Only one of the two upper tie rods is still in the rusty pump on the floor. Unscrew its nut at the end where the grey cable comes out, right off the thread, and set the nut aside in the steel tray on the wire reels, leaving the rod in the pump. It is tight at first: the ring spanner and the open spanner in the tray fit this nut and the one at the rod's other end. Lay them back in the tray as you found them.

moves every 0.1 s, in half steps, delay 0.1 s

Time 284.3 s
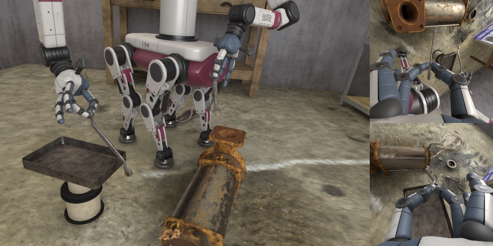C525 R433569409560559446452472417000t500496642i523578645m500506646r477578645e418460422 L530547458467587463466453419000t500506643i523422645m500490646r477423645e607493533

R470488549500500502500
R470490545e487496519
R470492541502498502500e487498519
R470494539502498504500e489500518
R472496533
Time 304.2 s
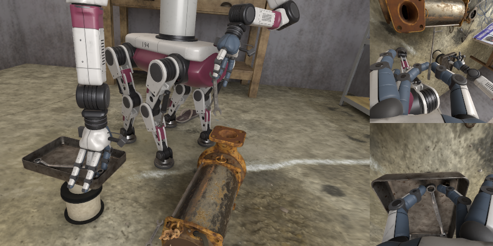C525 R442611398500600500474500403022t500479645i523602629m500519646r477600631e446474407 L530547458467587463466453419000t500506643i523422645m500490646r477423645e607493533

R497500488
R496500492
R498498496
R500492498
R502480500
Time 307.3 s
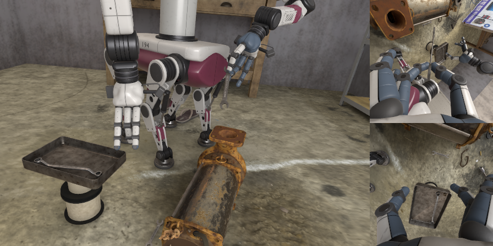C525 R470576401509599504505504400085t500443645i523602629m500546646r477599632e460442384 L542540454446574460461436434000t500506643i523422645m500490646r477423645e623482537

R587430518504470490500t500509500m500487485 L537482490487518513500e536460496
R589430516504470490500t500509498m500489490 L539482490489516516500
R589432516502472490500t500510494m500490494 L539482490489516516500
R589432516502472490500t500510491m500490498 L537480490487516513500
R587432518504470490500t500510488m500494499 L537480490487516513500
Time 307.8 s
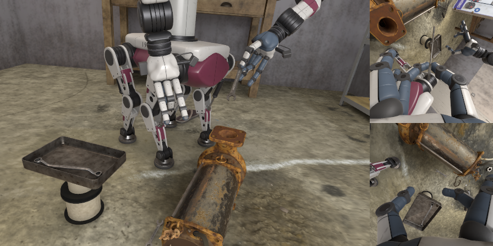C525 R493557406516598510531504405052t500457642i523602629m500527631r477599632e476425379 L552535452431562462461424447000t500506643i523422645m500490646r477423645e632472537

R587430516504470490500t500512489m500495500 L537480490487516515500
R587430516504472490500t500510492m500496500 L535480490487516515500
R587430516504472492500t500508496 L535482490487516515500
R587432516502472490500t500506499 L535482490487516515500
R589432516502472490500t500506500 L533482490487516513500
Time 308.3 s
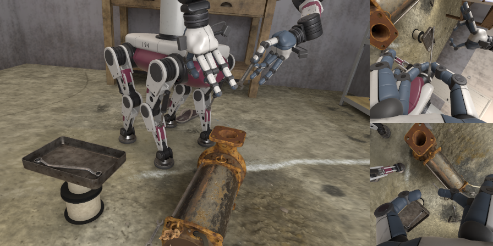C525 R518537410521596518558503418029t500473628i523602629m500520630r477599632e495404381 L562529449418546467466413463000t500506643i523422645m500490646r477423645e630475540

R589434520504472490500m500497499 L528484491489514512500
R589444532504476492500t500509497i500498502m500488494r500501499 L524488493492510510500
R588458548502482494500t500502500i500500499m500499500r500503497 L516492495494508508500
R585476564502490496500t500505498i500499501m500493497r500501499 L510494496
R579490572t500500501i500502498m500506503r500504496
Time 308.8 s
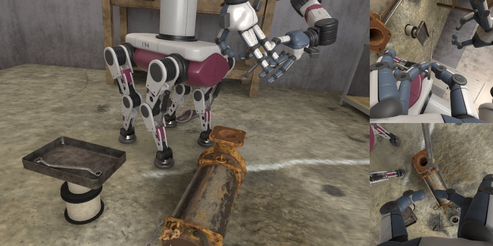C525 R541524421523594524572501431016t500480628i523600631m500514628r477599633e512393389 L567526447412537472471409472000t500506643i523422645m500490646r477423645e628477537

R567498569t500500501r500503497
R555500561r500504496
R540500544
R529500529r500504496
R515500517
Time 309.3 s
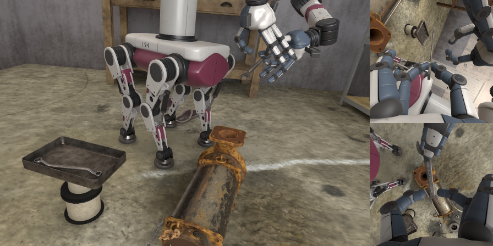C525 R554524434523594525572501431021t500480628i523601631m500518630r477598633e527394397 L568526447412537472470409472000t500506643i523422645m500490646r477423645e628477537

hold
hold
Rr500504496
hold
R502508500498498498500
R504520504498498496500
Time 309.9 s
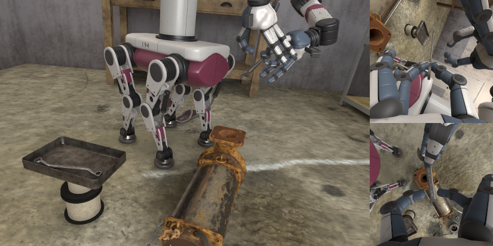C525 R556524435523594525572501431021t500479629i523601631m500518630r477598634e530394398 L568526447412537472470409472000t500506643i523422645m500490646r477423645e628477538

R506530508498498494500r500504496
R508534508498496492500
R508532508498496492500 L500500500
R506528506498498494500
R504520504r500504497
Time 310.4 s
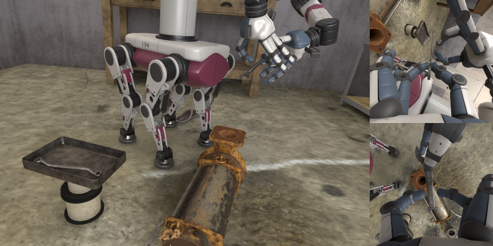C525 R557531437527593524574495433021t500479629i523601631m500518630r477597634e531402397 L568526447412537472470409472000t500506643i523422645m500490646r477423645e628477537

R502510502500498498500
hold
Rr500504496
hold
Rt500504500i500502498m500496500
Rt500505500m500495500
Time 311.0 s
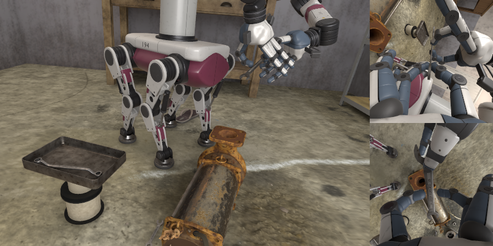C525 R558534438529593524575494434021t500479629i523601631m500518630r477599632e532406396 L568526447412537472470409472000t500506643i523422645m500490646r477423645e628477537

hold
Rt500504500m500495500
Rm500495500
Rt500503500m500495500
Rt500500499m500499499
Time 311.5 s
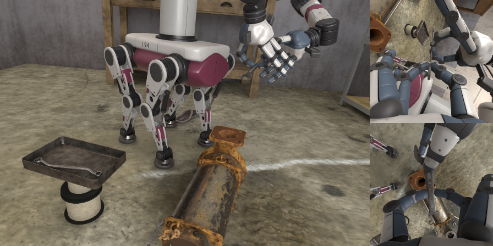C525 R558534438529593524575494434010t500484629i523600631m500512631r477599633e532406396 L568526447412537472470409472000t500506643i523422645m500490646r477423645e628477537

Rt500501498i500500499m500497497r500502498
Rt500502498i500497502m500497497r500499501
Rt500503499i500496503m500496499r500497502
Rt500503499i500497502m500496499r500497503
Rt500503499i500498502m500495498r500495503
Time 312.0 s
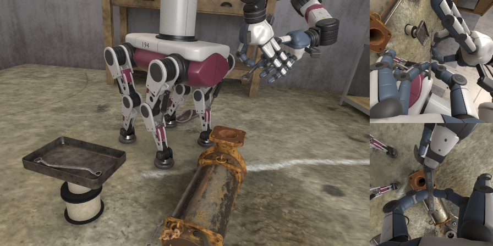C525 R558534438529593524575494434007t500485628i523594636m500510630r477596635e532405396 L568526447412537472470409472000t500506643i523422645m500490646r477423645e628477537

Rt500504499i500498501r500493505
Rm500494498r500493504
Ri500498501r500493504 Lt500487493m500526485
Ri500495503m500494497r500494504 Lt500501500m500501500
Ri500494504r500493504 Lt500501500m500499500
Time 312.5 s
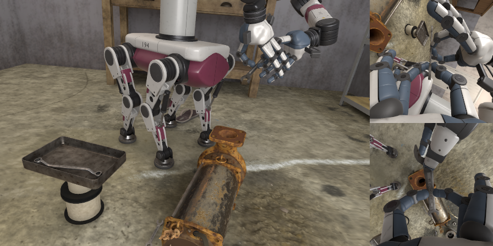C525 R558534438529593524575494434006t500486629i523590639m500510631r477587641e532405396 L568526447412538472470409472000t500506643i523422645m500490646r477423645e628477537

Lt500502500m500498500
Rr500498501 Lt500503500m500497500
Rr500499500 Lt500510500i500493497m500493500r500493497
Ri500501499r500499500 Lt500510501i500486492m500492500r500486492
Li500486492r500484490
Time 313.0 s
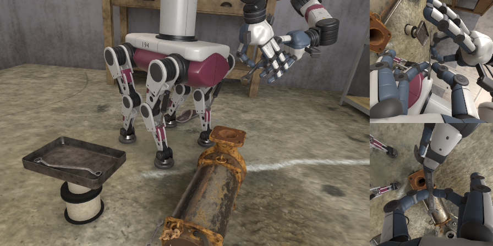C525 R558534438529593524575494434006t500486629i523584643m500510631r477580644e532406396 L568526447412537472470409472012t500513644i523419644m500484646r477419644e628477537

Ri500500499r500497501 Lt500505501i500487491m500499500r500487491
Ri500498501 Li500489492r500490493
Ri500496502 Li500491493r500493495
Lr500495496
Lt500501500i500496497r500496497
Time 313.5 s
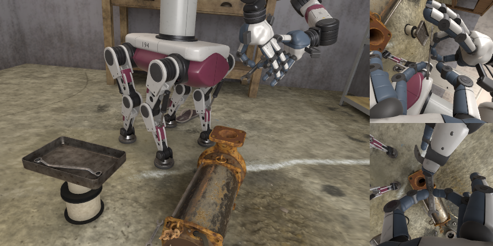C525 R558534438529593524575494434006t500486629i523582643m500510631r477578645e532406396 L567526447412537472470409472020t500519645i523401632m500481646r477402633e628477537

hold
Ri500498501
L502500502
L511494515
L523486529
L534480540
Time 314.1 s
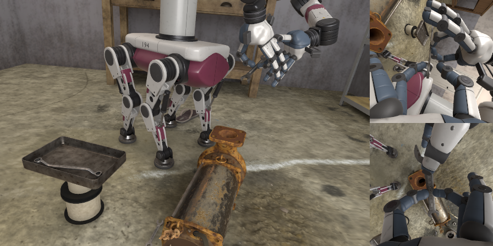C525 R558534438529593524575494434006t500486629i523579645m500510631r477578645e532406396 L569525449412537472470409472021t500520645i523397629m500481646r477398629e630475541

L538478544
L534480540
L525486531
L513492517
hold
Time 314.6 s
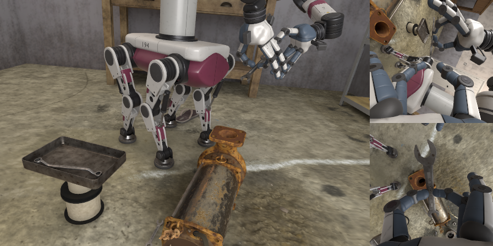C525 R558534438529593524575494434006t500486629i523579645m500510631r477578645e532406396 L577521459412538472470409472021t500520645i523397629m500481646r477398629e634471550

hold
hold
R480506497498492500500
R460516492496484500500e496510496
R444524489494478500500e492516492
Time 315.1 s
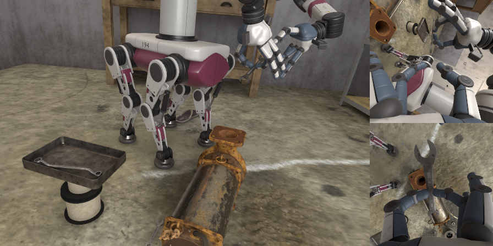C525 R555535437528593524577493437006t500486629i523579645m500510631r477578645e531406396 L577520459412537472470409472021t500520645i523397629m500481646r477398629e634472550

R436526489494474500500e489522487
R426530489494470500500e485528485
R421534486492466500500e487532487
R417536486490466500500
R413536486492464500500
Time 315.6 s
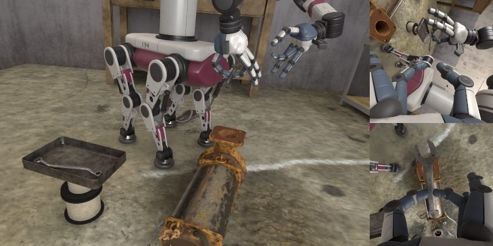C525 R534544434521594525592489463006t500486629i523579645m500510631r477578645e528414392 L577520459412537472470409472021t500520645i523397629m500481646r477398629e634471550

R415536486492464500500
R415536486492464500500
R415536486490464500500
R415538484490464500500
R415536486492464500500
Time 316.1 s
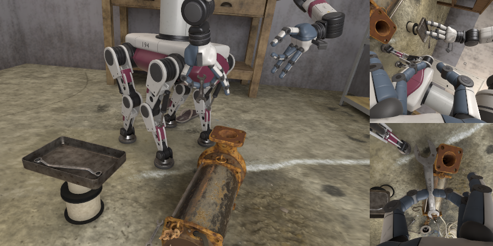C525 R513553430515596524599486493006t500486629i523579645m500510631r477577645e526423391 L577520459412537472470409472021t500520645i523397629m500481646r477398629e634471550

R415536486492466502500
R415536486490466502500
R415536486490464500500
R413536486492464500500
R413536484492464500500
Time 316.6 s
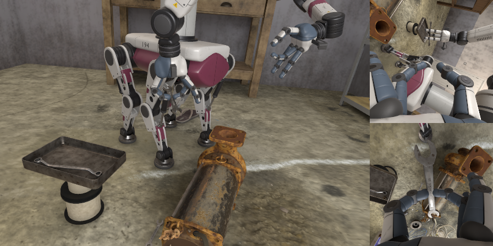C525 R490562427508598520596487526006t500486629i523579645m500510631r477577645e525438393 L577521459412537472470409472021t500520645i523397629m500481646r477398629e634471550

R415536486490464500500
R415536486490464500500
R415536486490466500500
R415536486490466500500
R413536486492464500500
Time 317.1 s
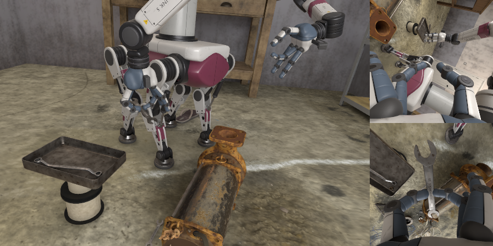C525 R468572423503599515582489556006t500486629i523579645m500510631r477577645e520457397 L577520459412537472470409472021t500520645i523397629m500481646r477398629e634471550

R413536486492464500500
R413536486490464502500
R415536486490464502500
R415536486490466500500
R415536486490466500500
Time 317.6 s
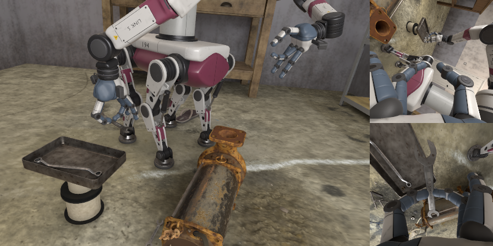C525 R442583419500600507556494582006t500486629i523579645m500510631r477577645e506478405 L577520459412537472470409472021t500520645i523397629m500481646r477398629e634471550

R414540488490466500500m500493496
R418546488492466500500
R432554491494472500500
R454562494494480500500
R476562497
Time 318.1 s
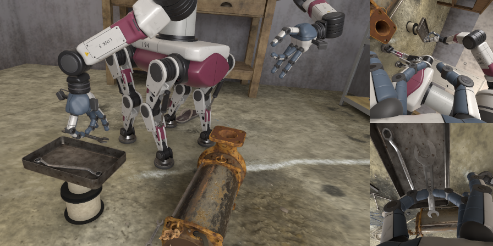C525 R424597416500600501532499595006t500486629i523579645m500510631r477577645e487491415 L577520459412537472470409472021t500520645i523397629m500481646r477398629e634471550

R490554498
R498542498
R502530500
R502514502
hold
